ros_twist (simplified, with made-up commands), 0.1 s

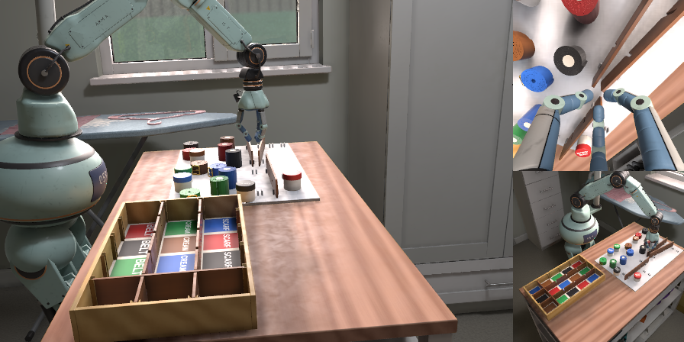R 535 191 106, -1 0 -100, 100 4 -1, 19, tips 0 -18 147, 15 9 147, -15 9 146. Base. Camera 441 -1333 475, 6 95 -30, 100 -8 -4

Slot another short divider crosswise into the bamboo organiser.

twist: {linear: {x: 0.062, y: 0.227, z: 0.001}, angular: {x: 0.01, y: -0.01, z: -0.40}}
gripper: {position: 0.019}
thumb: {thumb_x: 0.000, thumb_y: 0.000, thumb_z: 0.000}
index: {index_x: 0.000, index_y: 0.000, index_z: 0.000}
middle: {middle_x: 0.000, middle_y: 0.000, middle_z: 0.000}
cmd_vel: {linear: {x: 0.000, y: 0.000}, angular: {z: 0.00}}
